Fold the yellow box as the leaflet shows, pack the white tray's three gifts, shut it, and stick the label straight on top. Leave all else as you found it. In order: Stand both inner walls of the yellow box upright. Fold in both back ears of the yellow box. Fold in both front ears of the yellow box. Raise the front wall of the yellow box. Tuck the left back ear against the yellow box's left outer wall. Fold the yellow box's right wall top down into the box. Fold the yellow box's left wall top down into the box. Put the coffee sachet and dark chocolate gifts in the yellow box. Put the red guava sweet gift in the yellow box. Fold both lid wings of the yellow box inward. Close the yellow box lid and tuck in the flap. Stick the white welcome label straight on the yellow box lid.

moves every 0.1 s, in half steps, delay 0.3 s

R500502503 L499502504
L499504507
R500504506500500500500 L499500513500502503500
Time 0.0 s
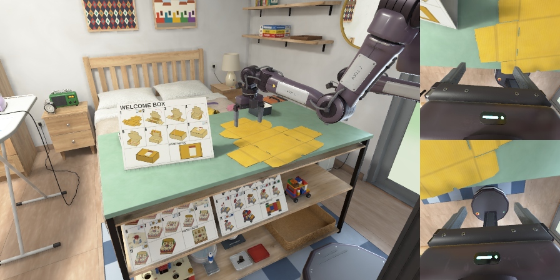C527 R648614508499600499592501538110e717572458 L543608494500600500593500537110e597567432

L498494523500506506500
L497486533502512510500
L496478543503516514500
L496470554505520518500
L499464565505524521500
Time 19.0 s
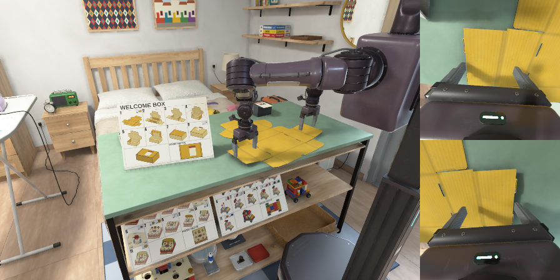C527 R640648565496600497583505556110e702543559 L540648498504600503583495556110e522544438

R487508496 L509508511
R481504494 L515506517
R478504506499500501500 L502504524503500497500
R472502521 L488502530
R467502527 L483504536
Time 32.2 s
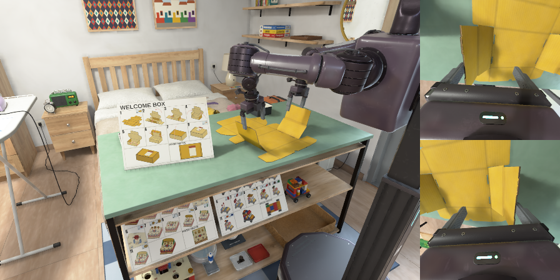C527 R619620563485598490581517555110e695533560 L552621518514598510582483555110e524534447

R535502536503500494500 L454502479496500504500
R500466535 L465466514497500503500
R457450537501500499500e487464499 L482450554e503466511
R419466537e452470502 L496466589e517470549
R396494534e431486501 L503494607e528484567
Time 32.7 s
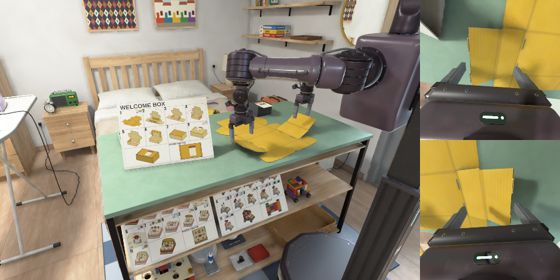C527 R633631574494600496582508556110e699537560 L537632509506600504583492556110e522538442

R389510530e418494494 L509510613e533494570
R398520527 L512522607
R427554519 L509552575
R461586513 L504584539
R483590509 L498590520
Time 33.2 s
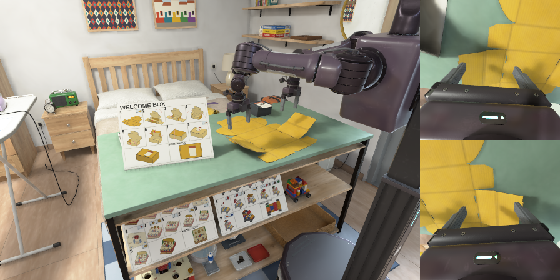C527 R612624582494600496582507556110e676534559 L537624531506600504583493556110e531535463

R492574509 L495574511
R496544507 L495544506
R497518506 L496518504
L496508504
hold
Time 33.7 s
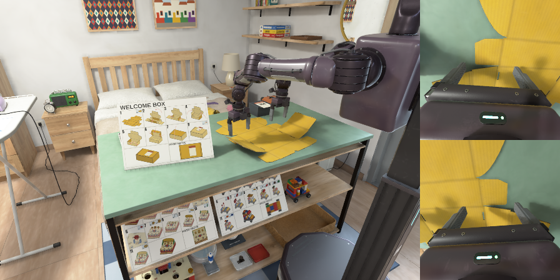C527 R602641584494600496582507556110e661546555 L539642541506600504583493556110e541546475

R496512507 L496512507
R497534509 L496532510499500501500
R499556510500502497500 L498552511e491502489
R497556509 L499552513499500501500
R492542506 L499542510
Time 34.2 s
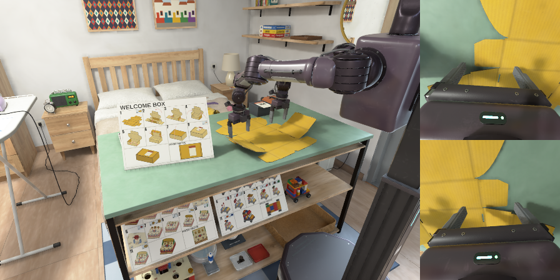C527 R602643584494600497582507556110e661547555 L539644541506600504583493556110e542548475

R492530503 L500530508
R492520503 L500520508
R487514502 L505516513
R482512499 L510516515
R480512498 L515516519
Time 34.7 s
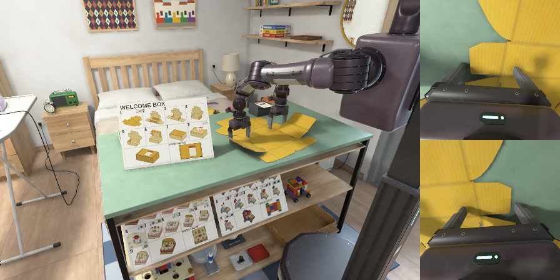C527 R601653584495600497583506556110e657553552 L540653542504600504583494556110e546553479

R482512499 L515514519
R484508502 L513512518
R487504502 L510506515
R487496502 L512498517
R484486499e538462527 L510486515
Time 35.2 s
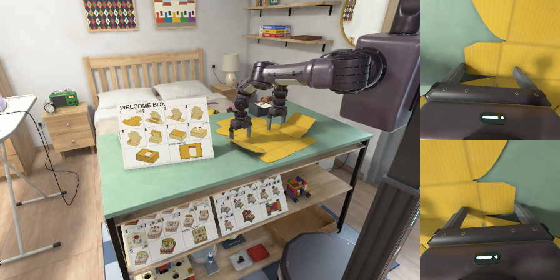C527 R599653582496600498583505556110e654554550 L541653543502600502583497556110e549553481

R480474495 L515474517
R479470494 L515470517
R493486504 L500486508
R512512517 L481510496
R519538523 L474536492
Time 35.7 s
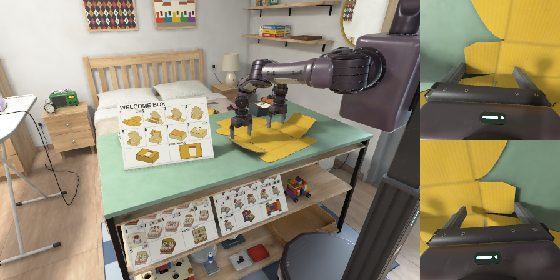C527 R599649582496600498583504555110e655550552 L542649544503600503583496556110e547551480

R510548518 L480548498
R497540509 L495538506
R487522502 L505522513
R481512496 L510512515
R480506495 L515508519
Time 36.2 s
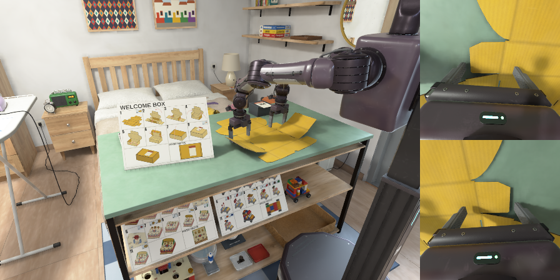C527 R602651584495600497583506556110e658552552 L540652542505600504583494556110e545552478

R483492501 L513494518
R482474499 L510474518500500497500e464456477
R474460492492498509500 L519458523505500489500
R467452485485498519489 L528452526512500478489
R460452479480500528500e583462537 L536452531519502471500
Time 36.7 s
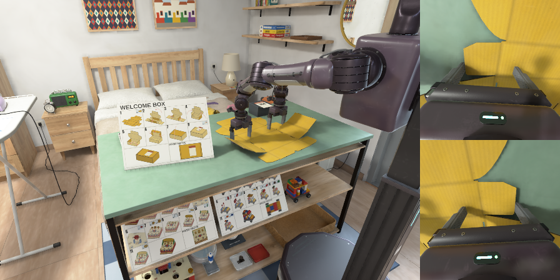C527 R599652582495600497583505555110e655552551 L542652543504600503583495556110e547553480

R452458475477500533467 L544456535523502467467
R457470479476498532500 L534468531522500465500
R463478484477500530460 L531478529520500467460
R468494487481500526500 L525496526518500473468
R473512488486500520470 L521512522514500480464
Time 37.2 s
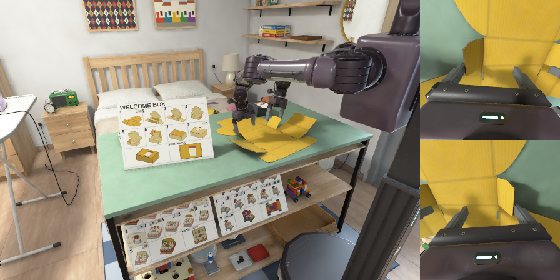C527 R593638577478597486580526554095e665546556 L549638548521597515580474554101e539547473

R474530490492500512500 L518530519507500487500
R477544492 L515540519
R480552498 L512550517
R486556500 L506558514
R489554500 L505554513
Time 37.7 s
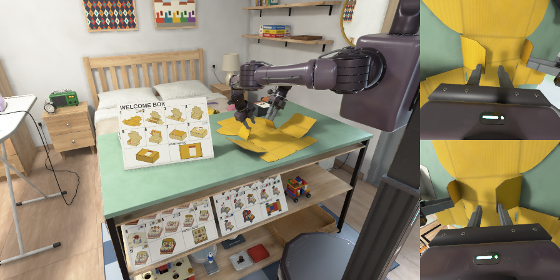C527 R585637572459587473572550549036e670551557 L557637553541587528572450549036e536552468

R489544500 L505544510
R492514503 L500514508
R497480509e546468521 L493480504499500501500e461468466
R510448515505500491500 L481448496495500509500
R528428520511500483540 L471428481488500516540
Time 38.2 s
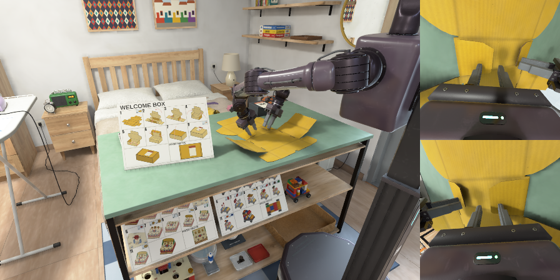C527 R582648570458587472572550549036e664558554 L560648556542586528572450548036e542558472

R547428517515500475540 L466428463482500525540
R565438506517500470540 L470440442480502528540
R576460483516498474540 L489462424481502523540
R578482461514498480540 L507482413485500519540e452460428
R575500447508500486540e591476511 L524498410489500514540e457472424
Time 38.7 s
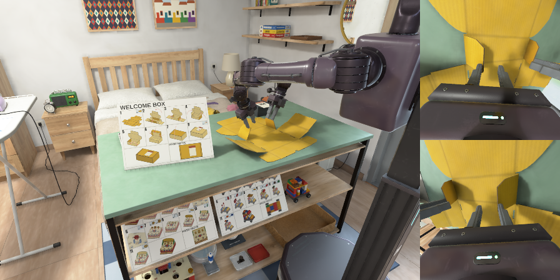C527 R588633573468593479577538552041e670546558 L555633551531593522577463552036e536547469

R570508440505500489500e585484506 L533508410490500510534e464486428
R570514434504500490500e581488502 L535514413493500507500e467494430
R567514434504500490500 L537514414493500507500e472492436
R567514434504500490500 L537514411493500507500
R566518438505500491500 L534518414493500507500
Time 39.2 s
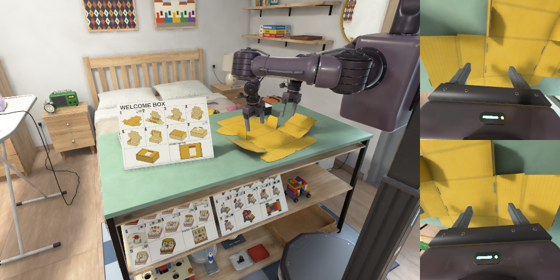C527 R610627561485598491581517555089e686539560 L558627526514599510582483555094e527539456

R556538449504500493500 L527538430493500504500
R543558463501500493500e531514496 L518558448494500503500
R524564484e517514497 L508564471
R510558498 L498558490
R502536504 L496536499
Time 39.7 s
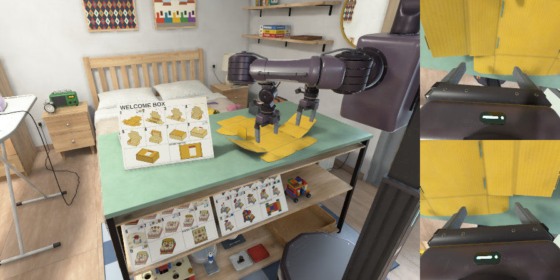C527 R628632543493600496583508556110e698541560 L568632502507600505582492556109e523541445

R499514501
R499504501
hold
hold
hold
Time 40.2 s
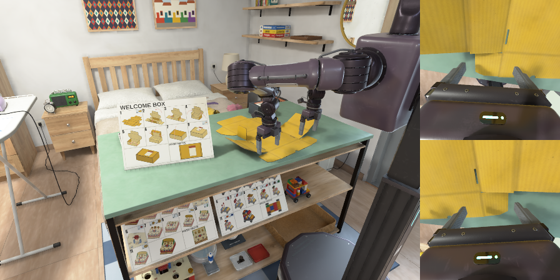C527 R632643541494600496583507556110e698545560 L569643498506600504583493556109e523546444

R496504504 L499504504
L500504506
hold
hold
hold
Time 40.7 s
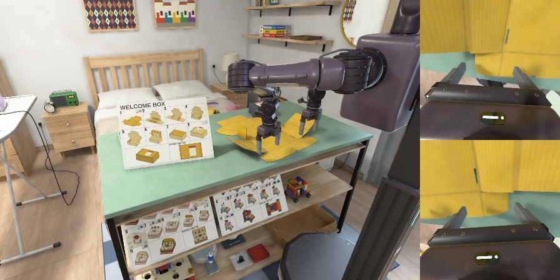C527 R632643541494600496583507556110e698545560 L569643498506600504583493556109e523546444

R500530506501498499500 L502530504499500501500e501500501
R500554508 L504554507497500503500
R499554507 L505552510
R496538504 L502538507
R494524500 L503526506
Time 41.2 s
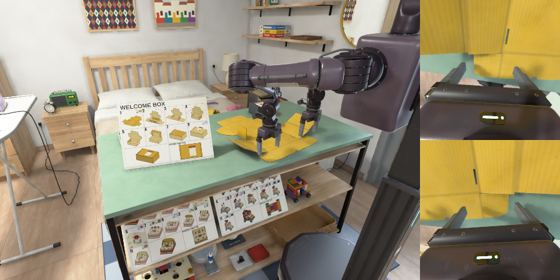C527 R632647541495600497582506556110e697546560 L569647499505600503583494556109e524547446

R493516496 L504516504
R491510495 L506510508
R486508492 L512510511
R483508492 L517508514
R483506495 L516506515
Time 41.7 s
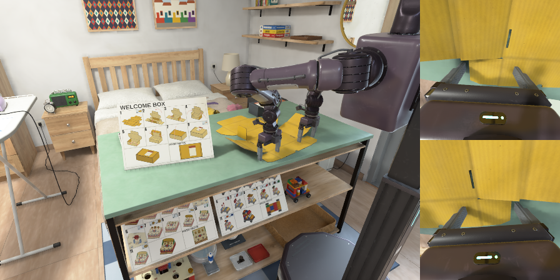C527 R631653541495600497582505556110e695550559 L570653500504600503583495556110e526551450

R486504495 L510504512
R486500495 L512500511
R486490495 L512490511
R486478495 L513480512
R480468492 L516470515
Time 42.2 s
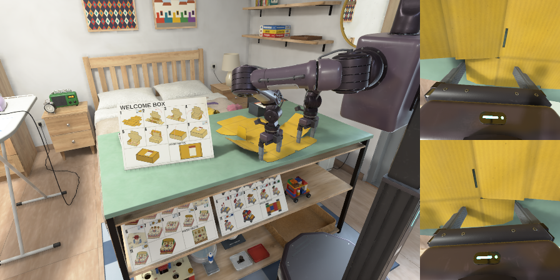C527 R630654540497600498583504556110e691551559 L572653501502600501583497556110e527552453

R481468491e514472502 L518466516
R494484500e527478501 L502482507
R512508514 L483508495
R519532518 L477532489e485498461
R513544512 L486542492
